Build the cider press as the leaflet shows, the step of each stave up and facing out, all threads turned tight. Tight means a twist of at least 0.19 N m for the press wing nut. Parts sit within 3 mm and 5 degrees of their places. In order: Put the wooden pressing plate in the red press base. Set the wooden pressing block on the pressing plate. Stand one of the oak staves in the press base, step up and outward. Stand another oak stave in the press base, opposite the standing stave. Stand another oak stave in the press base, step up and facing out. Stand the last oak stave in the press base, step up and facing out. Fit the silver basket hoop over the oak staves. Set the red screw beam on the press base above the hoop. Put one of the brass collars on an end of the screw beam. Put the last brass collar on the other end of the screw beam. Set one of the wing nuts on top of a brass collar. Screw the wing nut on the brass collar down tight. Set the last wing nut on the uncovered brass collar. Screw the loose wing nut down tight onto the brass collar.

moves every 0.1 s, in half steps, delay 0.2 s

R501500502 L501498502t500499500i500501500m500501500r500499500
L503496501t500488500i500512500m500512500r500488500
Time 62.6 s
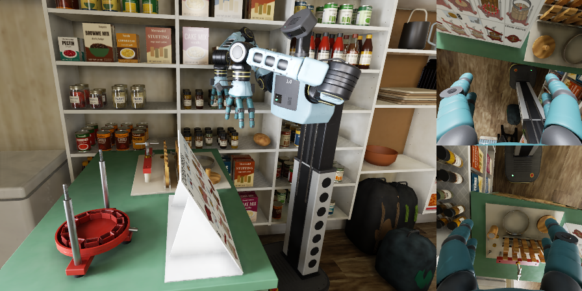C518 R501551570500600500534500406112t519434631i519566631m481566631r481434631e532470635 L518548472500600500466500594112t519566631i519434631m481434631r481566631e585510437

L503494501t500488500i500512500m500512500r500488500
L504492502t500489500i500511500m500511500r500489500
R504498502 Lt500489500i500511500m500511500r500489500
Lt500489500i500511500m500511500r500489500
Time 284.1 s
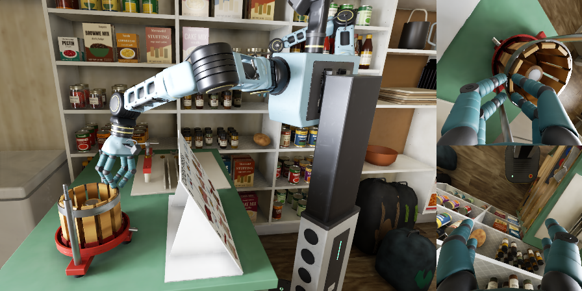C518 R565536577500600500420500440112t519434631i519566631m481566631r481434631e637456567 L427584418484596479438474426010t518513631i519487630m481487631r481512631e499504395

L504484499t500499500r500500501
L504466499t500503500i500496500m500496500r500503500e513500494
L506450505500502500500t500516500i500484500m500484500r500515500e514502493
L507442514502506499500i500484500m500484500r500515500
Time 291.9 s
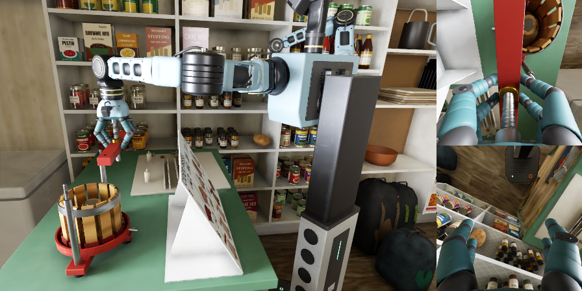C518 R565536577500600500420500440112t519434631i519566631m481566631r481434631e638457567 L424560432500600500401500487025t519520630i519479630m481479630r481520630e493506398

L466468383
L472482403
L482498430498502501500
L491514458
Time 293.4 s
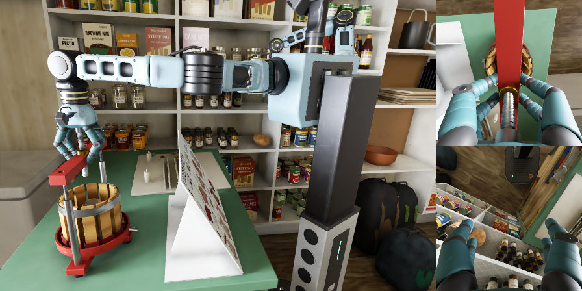C518 R565536576500600500420500440112t519434631i519566631m481566631r481434631e638457567 L415559403500600500401500490025t519520630i519479630m481479630r481520630e492506398

hold
L506490501
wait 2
L506502501
L507512503
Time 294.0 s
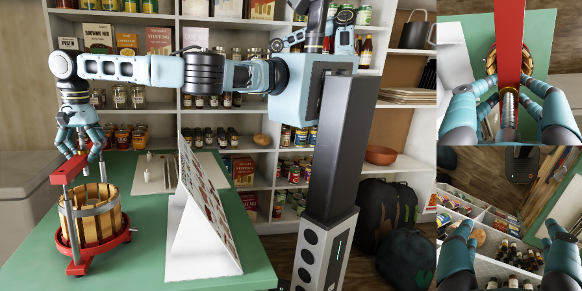C518 R565536576500600500420500440112t519434631i519566631m481566631r481434631e638457567 L416559404500600500401500490025t519520630i519479630m481479630r481520630e493506398

L507518503
L506516501
L504508499
Lt500476489
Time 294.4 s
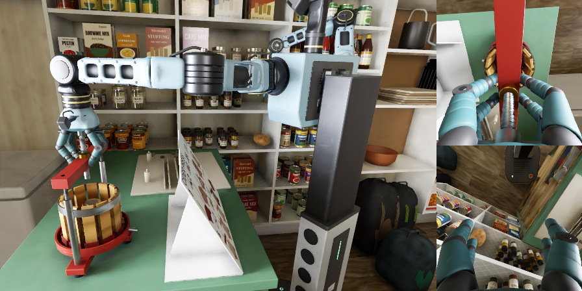C518 R565536577500600500420500440112t519434631i519566631m481566631r481434631e638457567 L416562404500600500401500490025t519520630i519479630m481479630r481520630e493507398

hold
hold
L506500501
L506508501
L506518501
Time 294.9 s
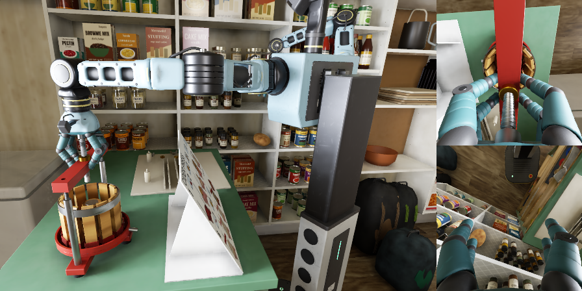C518 R565536577500600500420500440112t519434631i519566631m481566631r481434631e638457567 L416564404500600500401500490025t519520630i519479630m481479630r481520630e493507398

L504524499e498512501
L504524499
L506520501
hold
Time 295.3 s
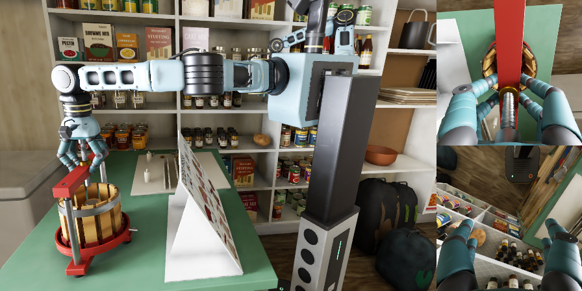C518 R565536576500600500420500440112t519434631i519566631m481566631r481434631e638457567 L416568404500600500401500490025t519520630i519479630m481479630r481520630e493507398

L506500501
hold
hold
hold
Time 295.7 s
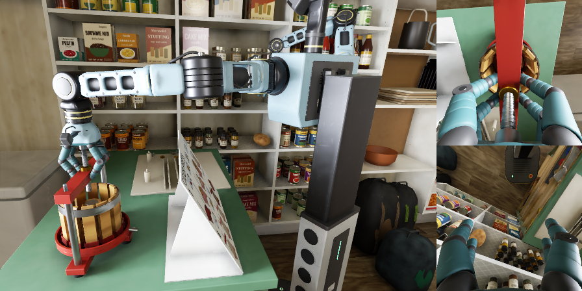C518 R565536576500600500420500440112t519434631i519566631m481566631r481434631e638457567 L416571404500600500401500490025t519520630i519479630m481479630r481520630e493508398

L504500499t500481493i500531485m500531484r500469484
Lt500494498i500511496m500512496r500489496
Lt500501500i500499500m500499500r500501500
Lt500503500i500497500m500497500r500503500
Lt500504500i500495500m500495500r500504500
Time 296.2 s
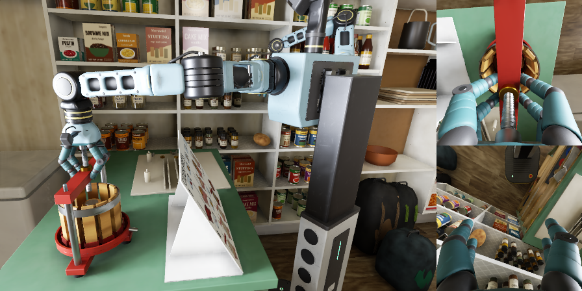C518 R565536577500600500420500440112t519434631i519566631m481566631r481434631e637456567 L416571404500600500401500490026t519521630i519478630m481479630r481521630e492508398

Lt500507500i500493500m500493500r500507500
hold
Lt500504501
L503498498
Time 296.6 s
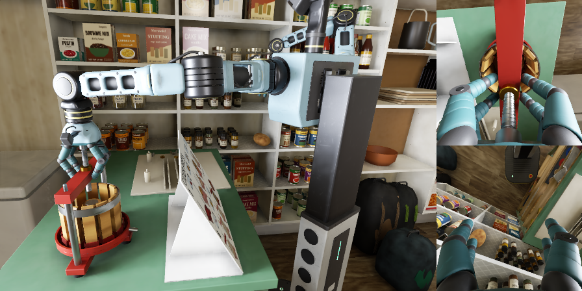C518 R565536577500600500420500440112t519434631i519566631m481566631r481434631e637456567 L416571404500600500401500490036t519526630i519473631m481474630r481526631e492509398

L503484498m500499501
L504462499
L504426499
L504394499t500495500i500504501m500505500r500496501
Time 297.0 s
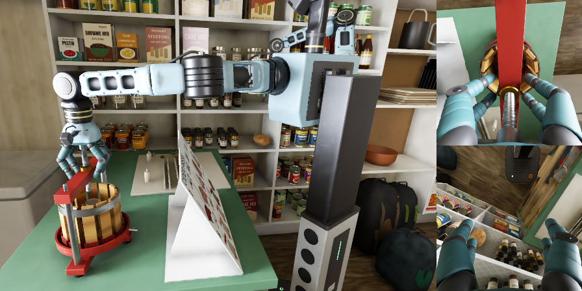C518 R565536577500600500420500440112t519434631i519566631m481566631r481434631e637456567 L416570404500600500401500490044t519530631i519470631m481470631r481530631e492508398

L504376499500502500500
L504376502t500495500i500504500m500505500r500496500e488488511
L506406513502502499500t500497499i500504499m500505499r500496499
L508442529503502501500t500489497i500517495m500518495r500482495
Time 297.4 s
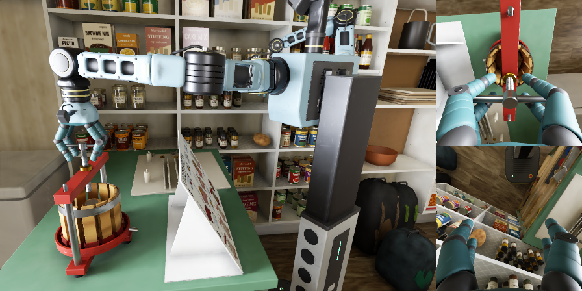C518 R565536577500600500420500440112t519434631i519566631m481566631r481434631e637456567 L416555404500600500400500490038t519527631i519472631m481473631r481527631e493506398

L514484556506502501500t500496499i500506499m500506499r500494499
L519516584507504500500t500490498i500515496m500514496r500486496
L525538608510506500500t500505502i500493502m500492502r500507502
L527548622512506499500
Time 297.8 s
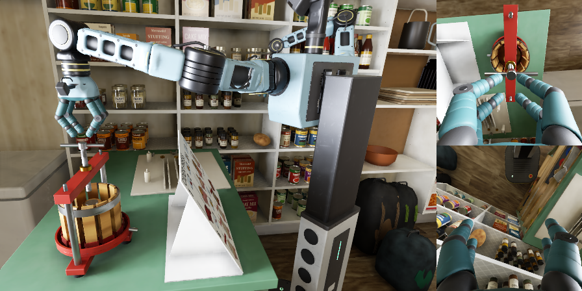C518 R565536577500600500420500440112t519434631i519566631m481566631r481434631e637457567 L417544408499600501400499491019t519518629i519483629m481484629r481516629e492505399

L527552629513506501500
L527552632513506501500r500505501e486514507
L528554633513506501500e483514511
L527554632513506501500e475510517
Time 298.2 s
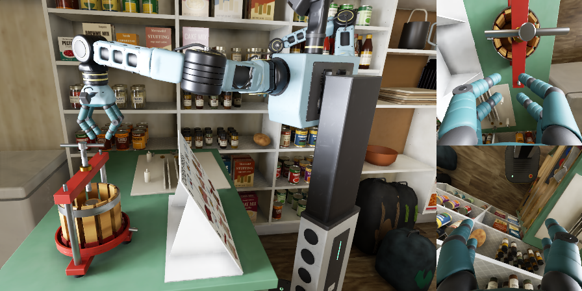C518 R565536577500600500420500440112t519434631i519566631m481566631r481434631e637457567 L420551427499600506400499495028t519523631i519478630m481478631r481521631e492506398

L528554631513506498500e470512520
L530552632513506498500
L530552632514506500500
L528552633513506501500
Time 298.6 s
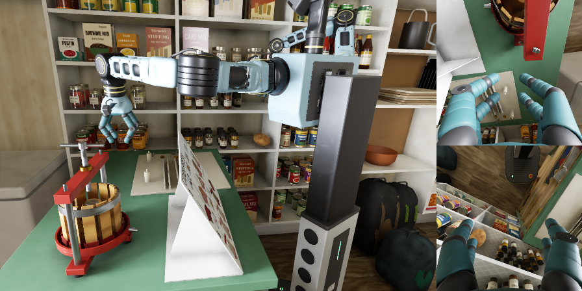C518 R565536577500600500420500440112t519434631i519566631m481566631r481434631e637457567 L424560449499599512400499498031t519523631i519476631m481477631r481523631e489508401

L527552632513506501500
L527554632513506501500
L528554631513506501500
L528554631512506499500
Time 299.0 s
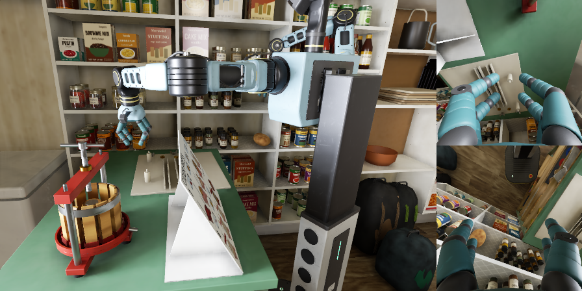C518 R565536577500600500420500440112t519434631i519566631m481566631r481434631e637456567 L428569472500598519400500501031t519523631i519476631m481477631r481523631e482509407

L527552632512506499500
L527552632512506499500
L527554632513506501500
L527554632514506500500
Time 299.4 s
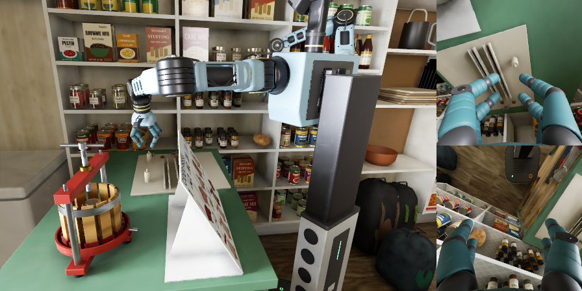C518 R565536577500600500420500440112t519434631i519566631m481566631r481434631e637456567 L432578494501597524400500505031t519523631i519476631m481477631r481523631e473511417

L528554633514506500500
L530552632513506501500
L528554631513506501500
L527552632513506501500
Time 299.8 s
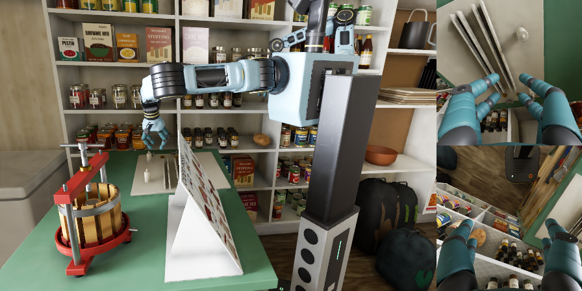C518 R565536577500600500420500440112t519434631i519566631m481566631r481434631e637456567 L436588516503595531400501508031t519523631i519476631m481477631r481523631e466514432

L527554632513506501500
L527552632513506501500
L527554632512506499500
L527552632512506499500
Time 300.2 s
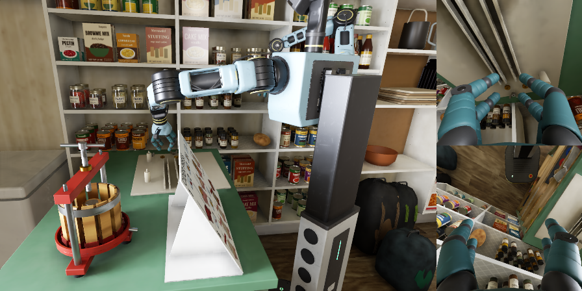C518 R565536577500600500420500440112t519434631i519566631m481566631r481434631e637456567 L440597538505593537401500512031t519523631i519476631m481477631r481523631e463521449

L526552630513506501500
L526550623511506502500
L521540602510504500500
L516530574
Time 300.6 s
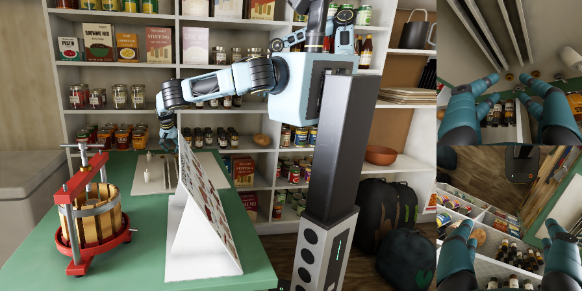C518 R565536577500600500420500440112t519434631i519566631m481566631r481434631e637456567 L444606560508590542401501516031t519523631i519476631m481477631r481523631e466529470

L509516542506500501500
hold
hold
L502498499501500502500
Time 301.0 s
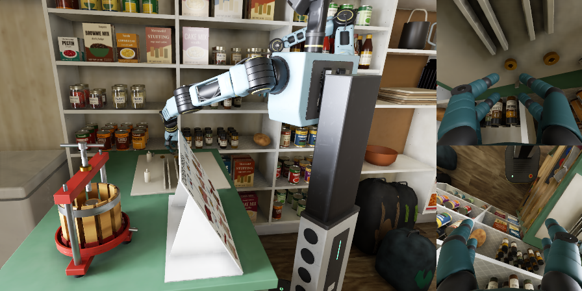C518 R565536577500600500420500440112t519434631i519566631m481566631r481434631e637456567 L447611574509589545402501518031t519523631i519476631m481477631r481523631e474534485

hold
hold
L503498498
L503500498
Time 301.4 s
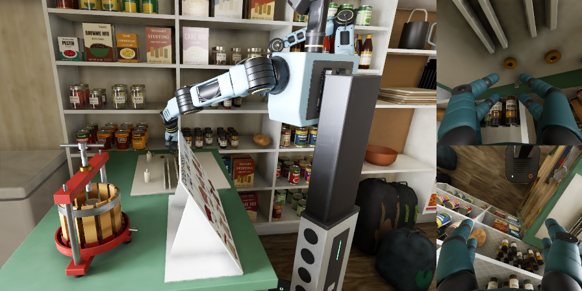C518 R565536577500600500420500440112t519434631i519566631m481566631r481434631e637456567 L447612575509588546402500518031t519523631i519476631m481477631r481523631e474535486

L502512496
L499526496
L499536496
L499538496
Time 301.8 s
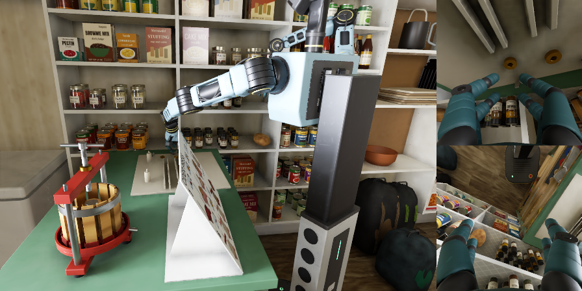C518 R565536577500600500420500440112t519434631i519566631m481566631r481434631e637456567 L447612575508588546402500518031t519523631i519476631m481477631r481523631e475535486

L502528496
hold
Lt500496500i500504500m500504500r500496500
hold
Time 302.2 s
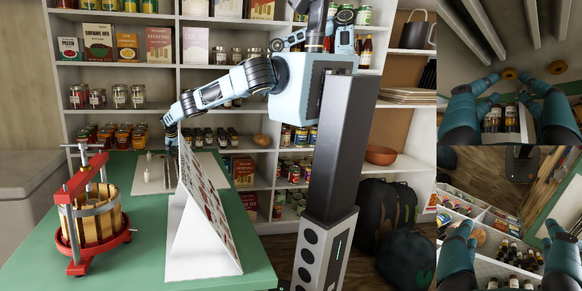C518 R565536577500600500420500440112t519434631i519566631m481566631r481434631e637456567 L446618575509588546402500518030t519523631i519476631m481477631r481523631e478538489

Lt500495500m500504500r500496500
Lt500495500i500504500m500504500r500496500
Lt500495500m500504500r500496500
Lt500495500m500504500r500496500
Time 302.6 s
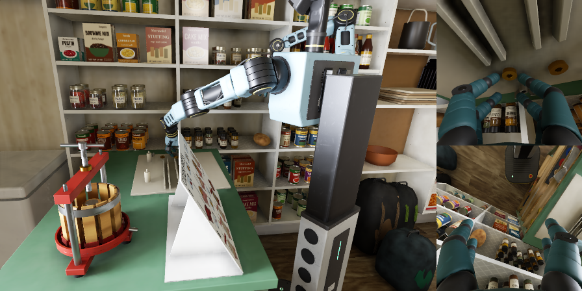C518 R566536577500600500420500440112t519434631i519566631m481566631r481434631e637456567 L447618575508588546402500518027t518520631i519477631m481480631r481520631e479538490

Lt501495500i500499500m500504500r500496500
Lt501495500m500504500r500496500
Lt501494500m500504500r500496500
Lt501494500m500504500r500496500
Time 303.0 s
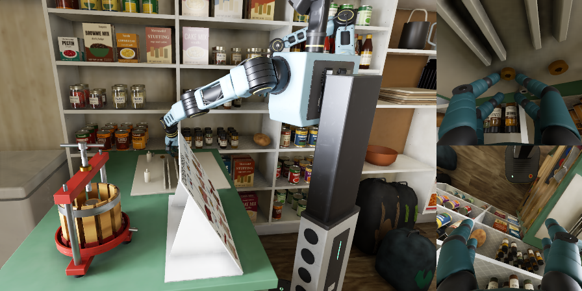C518 R566536577500600500420500440112t519434631i519566631m481566631r481434631e637456567 L447618575508588546402500518023t518516631i519477631m481484631r481515631e479538490

Lt501494499m500504500r500496500
Lt501493499m500504500r500496500
Lm500504500r500496500
Lt501499499m500504500r500496500
